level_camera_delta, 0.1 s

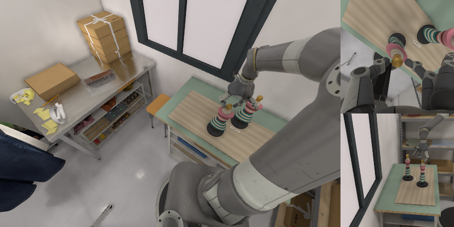R 333 569 441, 0 100 0, 100 0 2, 39, tips 0 -32 176, 30 122 160, 0 31 178, -30 124 157. Base. Camera 869, 0 83 56, 100 0 0

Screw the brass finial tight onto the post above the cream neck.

R501500500500451500501t500500500i500503497m500499500r500500500 B500500500
